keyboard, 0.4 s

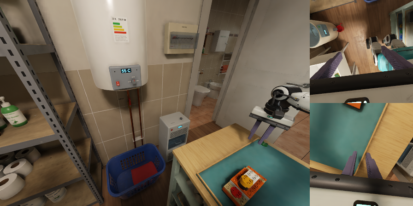R 524 423 383, -1 100 -1, -61 0 79, 29. L -330 176 -37, 0 100 0, 94 0 34, 128. Base. Head -20 29. Camera 501, 0 48 88, 100 0 0

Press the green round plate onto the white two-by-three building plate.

R> d89 f24 w16 e5
